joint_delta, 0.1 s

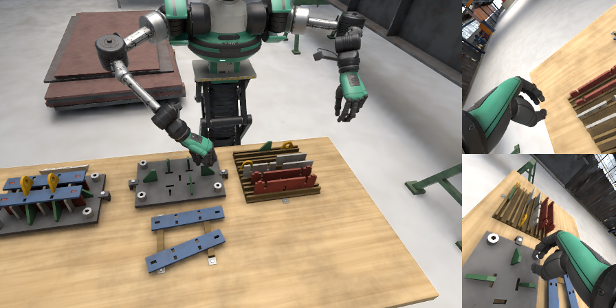R joints 80 51 -94 85 115 -49 -57, 511 -164 114, 4 1 -100, 23 97 2, 16, tips 15 31 125, 24 62 126, 6 62 126, -10 41 65, -22 39 59. L joints 89 68 -80 106 68 -70 41, 531 290 286, 0 1 -100, -100 -1 0, 15, tips 15 -32 124, 23 -62 125, 6 -62 125, -10 -40 66, -22 -39 60. Torso joints 375. Base. Camera 1193 -227 794, -71 17 -68, 19 98 4

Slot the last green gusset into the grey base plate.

R551504425607374608749499t500500500i500500500m500499500r500499500l500500500 L500501500500501500499501t500499500i500501500l500500500
